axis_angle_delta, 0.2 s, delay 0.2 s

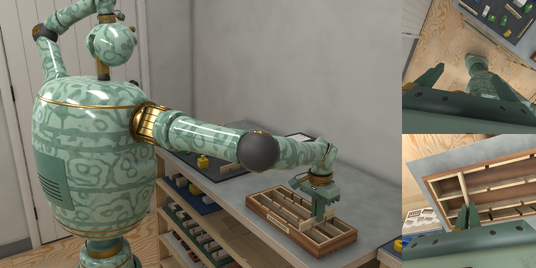R 351 -602 71, 6 -3 -100, 33 94 -1, 5. L 287 239 485, 10 0 -100, 0 -100 0, 110. Base. Camera -588 -940 680, 72 61 -34, 64 -77 -1

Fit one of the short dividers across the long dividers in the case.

right position: 0.0 0.0 -0.8; rotation: 0.27 0.96 0.00 3.7; gripper: 0.0
left position: 0.0 0.0 0.0
base: 0.0 0.0 0.0
